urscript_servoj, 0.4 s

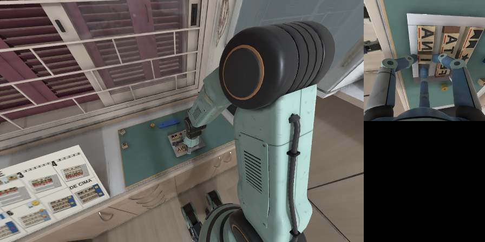R joints 0 15 132 0 14 27, 364 -2 51, 15 0 -99, 88 -46 14, 29, tips 0 -24 147, 21 13 147, -17 10 145. Torso joints 188. Base. Camera 49 179 685, 60 -26 -75, -40 -92 0
servoj([0.0037, 0.2626, 2.3006, -0.0010, 0.2404, 0.4785])
rq_move(203)
set_thumb([0.000, -0.024, 0.147])
set_index([0.021, 0.013, 0.147])
set_middle([-0.017, 0.010, 0.145])
set_torso([0.188])
set_base([0.000, 0.000, 0.0000])

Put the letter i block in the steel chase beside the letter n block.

servoj([0.0022, 0.3199, 2.1991, -0.0001, 0.4004, 0.4798])
rq_move(229)
set_thumb([0.000, -0.020, 0.146])
set_index([0.017, 0.008, 0.145])
